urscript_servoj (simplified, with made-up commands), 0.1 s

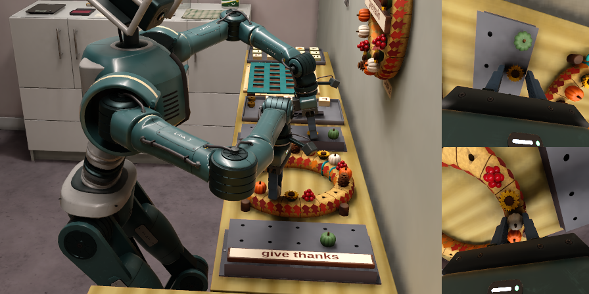R joints 83 39 -85 117 -95 93 -88, 387 -119 61, 1 0 -100, -25 -97 0, 30. L joints 103 54 -111 103 -94 70 -130, 500 265 54, 21 0 -98, 0 -100 0, 46. Torso joints 358. Base. Camera 359 -1385 769, -7 90 -43, 100 8 0
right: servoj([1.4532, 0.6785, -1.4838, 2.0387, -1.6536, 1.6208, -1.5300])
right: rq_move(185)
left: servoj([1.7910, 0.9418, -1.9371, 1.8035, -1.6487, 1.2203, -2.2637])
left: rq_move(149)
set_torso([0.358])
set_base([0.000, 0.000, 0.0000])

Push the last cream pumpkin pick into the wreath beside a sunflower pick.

right: servoj([1.4311, 0.6807, -1.4988, 2.0365, -1.6766, 1.6016, -1.5352])
right: rq_move(255)
left: servoj([1.7862, 0.9395, -1.9372, 1.8003, -1.6507, 1.2176, -2.2638])
set_base([0.000, 0.000, 0.0001])
